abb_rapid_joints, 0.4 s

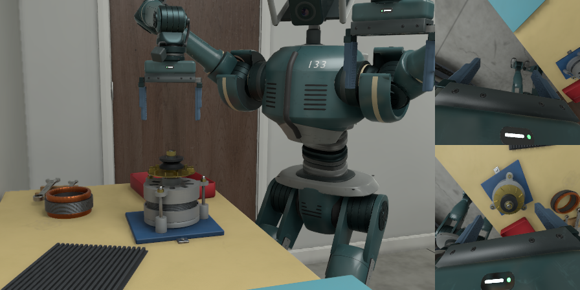R joints 134 32 -120 102 -56 80 16, 432 -141 269, 0 0 -100, 65 -76 0, 110. L joints 141 52 -123 84 -62 103 -154, 455 352 356, 0 0 -100, 0 -100 0, 110. Torso joints 361. Base. Camera 1206 612 381, -77 -61 -17, -62 78 1
T_ROB_R: MoveAbsJ [133.6,32.4,-120.4,101.7,-55.5,80.3,15.9], vmax, fine, tool0;
T_ROB_R: g_MoveTo 110.0;
T_ROB_L: MoveAbsJ [140.9,52.2,-122.5,83.7,-62.3,103.2,-153.9], vmax, fine, tool0;
T_ROB_L: g_MoveTo 110.0;
Set_torso [360.7];
Set_base [0.0,0.0,0.0];

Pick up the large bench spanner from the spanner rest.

T_ROB_R: MoveAbsJ [134.4,31.2,-123.9,102.1,-54.8,77.0,31.4], vmax, fine, tool0;
Set_base [-0.1,0.0,0.0];
